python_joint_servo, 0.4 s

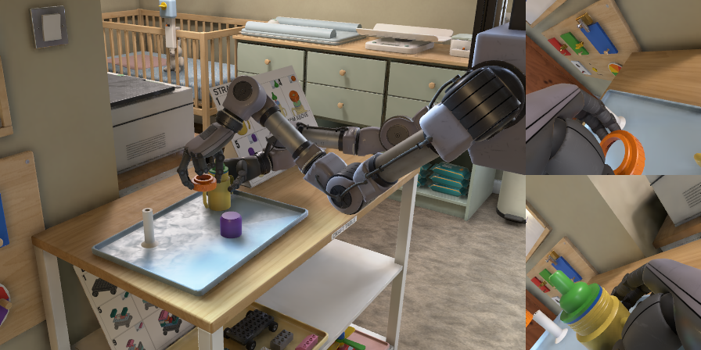R joints 49 -20 38 61 -51 0, 658 182 63, -23 93 -28, 97 24 0, 53, tips 15 13 124, 24 82 125, 5 81 125, -14 80 122, -34 77 110. L joints 41 -8 83 -40 -102 48, 607 299 131, 0 0 -100, -50 -87 0, 51, tips 15 -13 125, 23 -78 126, 5 -79 126, -12 -42 56, -27 -39 52. Torso joints 402. Base. Camera -207 1194 631, 54 -75 -38, -81 -59 1
right.servo_j([0.860, -0.355, 0.665, 1.063, -0.889, -0.005])
right.gripper.move(0.053)
right.move_thumb(0.015, 0.013, 0.124)
right.move_index(0.024, 0.082, 0.125)
right.move_middle(0.005, 0.081, 0.125)
right.move_ring(-0.014, 0.080, 0.122)
right.move_little(-0.034, 0.077, 0.110)
left.servo_j([0.723, -0.146, 1.444, -0.705, -1.783, 0.832])
left.gripper.move(0.051)
left.move_thumb(0.015, -0.013, 0.125)
left.move_index(0.023, -0.078, 0.126)
left.move_middle(0.005, -0.079, 0.126)
left.move_ring(-0.012, -0.042, 0.056)
left.move_little(-0.027, -0.039, 0.052)
torso.move(0.402)
base.move(0.000, 0.000, 0.000)

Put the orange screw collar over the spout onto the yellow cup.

right.servo_j([0.858, -0.355, 0.668, 1.061, -0.890, -0.002])
right.gripper.move(0.038)
right.move_thumb(0.016, 0.022, 0.123)
right.move_index(0.024, 0.079, 0.125)
right.move_middle(0.005, 0.077, 0.125)
right.move_ring(-0.014, 0.079, 0.122)
right.move_little(-0.034, 0.076, 0.110)
left.servo_j([1.002, -0.295, 0.973, -0.869, -1.924, 1.335])
left.gripper.move(0.035)
left.move_thumb(0.017, -0.042, 0.119)
left.move_index(0.022, -0.064, 0.124)
left.move_middle(0.005, -0.065, 0.122)
left.move_ring(-0.012, -0.043, 0.056)
left.move_little(-0.027, -0.040, 0.051)
